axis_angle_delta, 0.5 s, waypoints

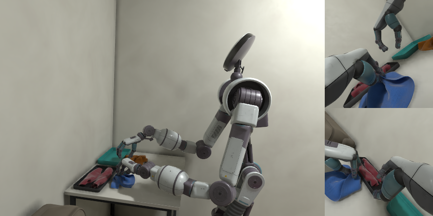R 746 -35 125, 26 17 -95, 80 52 32, 44, tips 21 26 153, 30 90 155, 6 91 155. L 728 84 58, 59 -26 -76, -70 31 -65, 0, tips 20 -53 152, 34 -61 154, 5 -59 154. Base. Camera 266 1400 704, 16 -98 -14, -98 -17 6

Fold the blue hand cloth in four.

right rotation: -0.85 -0.39 -0.37 0.7; gripper: 4.4; thumb: 0.0 0.1 0.0; index: 0.0 -0.2 0.0; middle: 0.0 -0.1 0.0
left position: -0.7 0.1 2.7; thumb: 0.4 -2.1 -0.9; index: -0.6 1.6 -0.7; middle: 0.1 0.6 -0.4
base: 0.0 0.0 0.0
